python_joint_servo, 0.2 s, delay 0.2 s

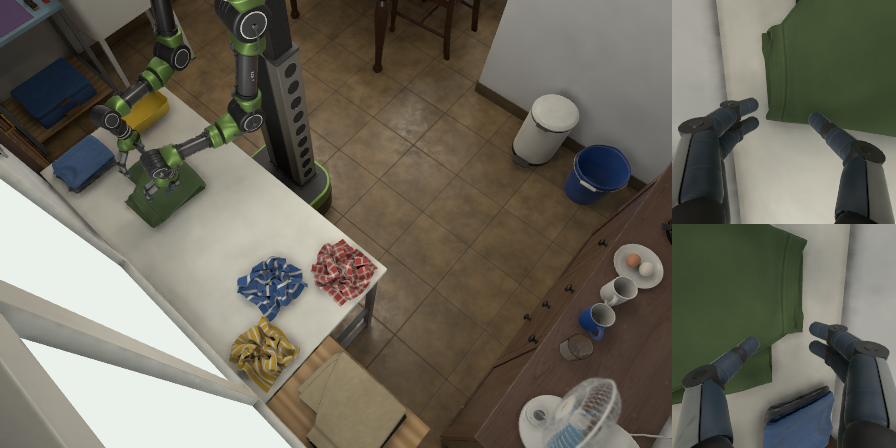R joints -10 6 91 12 -106 -4, 535 -86 361, 45 32 -84, 86 11 50, 55, tips 0 -37 145, 12 36 147, -12 36 147. L joints -13 6 90 13 -105 -1, 535 66 360, 45 -32 -84, -86 11 -50, 55, tips 0 36 146, 12 -36 147, -12 -36 147. Torso joints 787. Base. Camera 653 1134 1827, -29 -31 -91, -68 73 -3
right.servo_j([-0.171, 0.099, 1.582, 0.216, -1.854, -0.068])
right.gripper.move(0.055)
right.move_thumb(0.000, -0.037, 0.145)
right.move_index(0.012, 0.036, 0.147)
right.move_middle(-0.012, 0.036, 0.147)
left.servo_j([-0.219, 0.110, 1.567, 0.219, -1.840, -0.020])
left.gripper.move(0.055)
left.move_thumb(0.000, 0.036, 0.146)
left.move_index(0.012, -0.036, 0.147)
left.move_middle(-0.012, -0.036, 0.147)
torso.move(0.787)
base.move(0.000, 0.000, 0.000)

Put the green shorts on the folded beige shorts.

right.servo_j([-0.192, -0.091, 1.798, 0.185, -1.887, 0.019])
right.gripper.move(0.063)
right.move_thumb(0.000, -0.040, 0.145)
right.move_index(0.012, 0.039, 0.147)
right.move_middle(-0.012, 0.039, 0.147)
left.servo_j([-0.299, -0.066, 1.768, 0.202, -1.862, 0.123])
left.gripper.move(0.064)
left.move_thumb(0.000, 0.041, 0.146)
left.move_index(0.012, -0.040, 0.147)
left.move_middle(-0.012, -0.040, 0.147)
